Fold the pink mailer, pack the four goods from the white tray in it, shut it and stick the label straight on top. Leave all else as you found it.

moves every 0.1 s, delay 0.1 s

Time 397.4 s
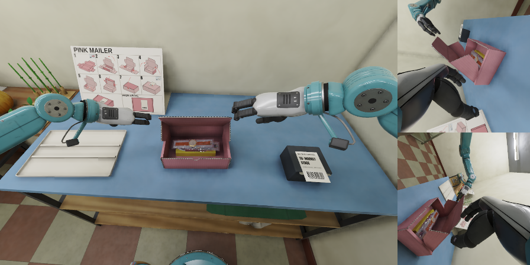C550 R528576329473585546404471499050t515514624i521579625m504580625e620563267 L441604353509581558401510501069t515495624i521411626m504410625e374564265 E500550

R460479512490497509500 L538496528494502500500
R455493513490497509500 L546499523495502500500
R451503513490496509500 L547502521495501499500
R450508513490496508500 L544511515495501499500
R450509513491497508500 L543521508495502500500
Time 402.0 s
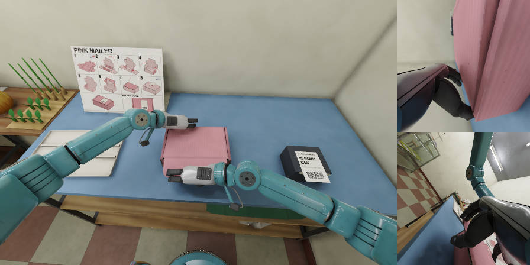C550 R481629308446580527416446493048t515514625i521576625m504579625e590599265 L481627370514572568401511509070t515495624i521410625m504410625e408583286 E500550

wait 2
R499501500
Rt500499500 Li501501500
Rt500498501i500501500
R500500500t500497501 Li501501501
R500500499503500500500t500496500i500502500m500501500
R499500497510501500500
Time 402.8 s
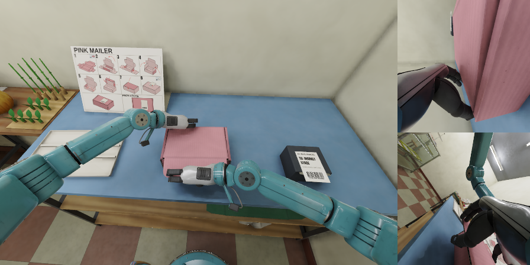C550 R481629308446580527416445493047t515514625i521575625m504578625e590599265 L481627370514572568401511509070t515495624i521411626m504410625e408583286 E500550

R499495497511501499500t500501500i500503500
R499487500506500500500i500503500m500501500
R500483505499500500500 Li501501500
R500484509493500500500
R500486512489500500500
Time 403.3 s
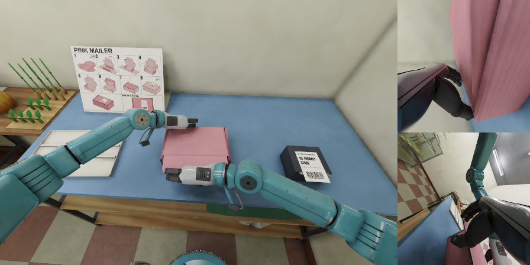C550 R481623309446577534416447489050t516515624i521579625m504580625e590600263 L481627370514572568401511509070t515495624i521411626m504410625e408583286 E500550

R500488516487500500500t499500500 Li501501499
R500489521487500500500t497500500m500499500
R501491524488500500500
R501494526490500500500t495500500 Li502498500
R501496528494500499500t494500499m499497500
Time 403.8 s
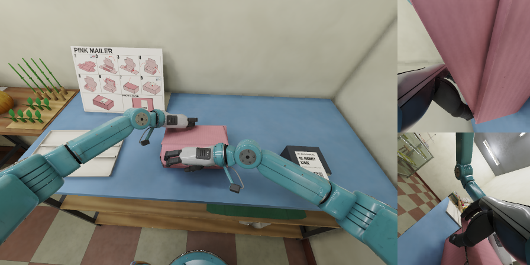C549 R481618316445582516417444501051t519514625i521579625m505582625e588596272 L480627371513571569401511508069t515495624i520413625m504410625e408583286 E500550

R501499521498504499500t494500499m499496500 Li503497500
R500502508501511500500t495500499m498496500
R499504498503516501500m498496500
R498504495503518502500t501500500 Lt500501501
R498504496503518502500t503500501 Li503498501
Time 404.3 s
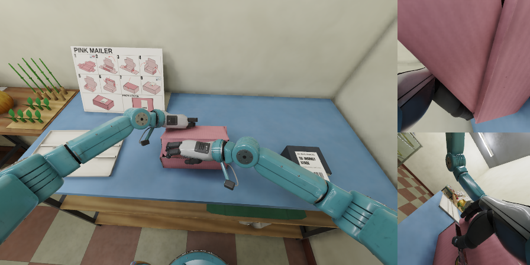C549 R480618321447582524419443514051t512514624i521579625m504580626e586597272 L480627371514571569401511509069t515495624i520411625m504410625e408583286 E500550

R498505498503518502500 Li504498501
R498506500503518502500 Lt501500500
R498507501503519503500 Lt501496500i501504500m500502500
R499506501502515502500 Lt501486500i500511500m500505500
Lt501476498i500517499m500509499
